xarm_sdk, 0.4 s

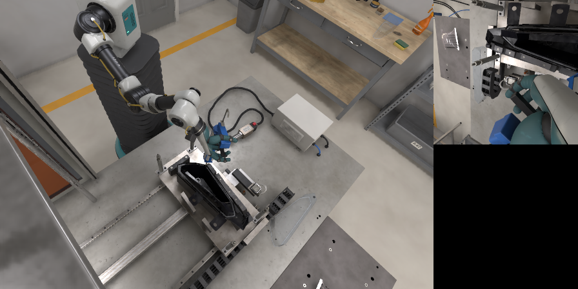R 712 -398 447, 91 39 -15, 3 -42 -91, 62, tips 16 13 125, 21 99 122, -1 81 120, -16 54 114, -32 67 112. Base. Camera 732 -839 1182, -9 50 -86, 93 35 11
arm.set_servo_cartesian([711.9, -397.8, 446.5, -99.4, -22.9, -63.2])
arm.set_gripper_position(553)
arm.move_thumb(16.2, 12.6, 124.8)
arm.move_index(21.1, 98.6, 122.2)
arm.move_middle(-1.0, 81.5, 120.2)
arm.move_ring(-16.3, 54.1, 113.6)
arm.move_little(-31.9, 67.1, 111.7)
base.move(0.0, 0.0, 0.0)

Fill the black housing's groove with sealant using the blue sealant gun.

arm.set_servo_cartesian([706.8, -392.1, 446.7, -98.4, -23.4, -62.6])
arm.set_gripper_position(434)
arm.move_thumb(12.0, 27.7, 123.8)
arm.move_index(21.1, 100.6, 122.0)
arm.move_middle(-1.0, 83.2, 120.2)
arm.move_ring(-13.0, 45.8, 109.4)
arm.move_little(-24.8, 58.8, 110.8)
